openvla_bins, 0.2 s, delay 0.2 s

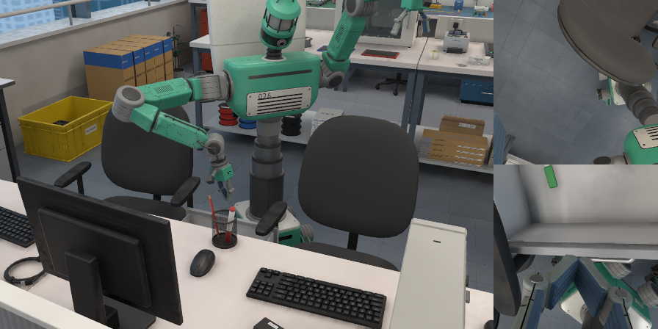R -71 124 1910, 21 90 38, -76 -9 64, 0. L 560 -448 1731, -1 90 43, -92 16 -35, 116. Base. Camera 1171, 1 -90 -43

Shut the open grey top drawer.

133 146 160 124 105 135 0 128 128 128 128 128 128 255 128 128 128
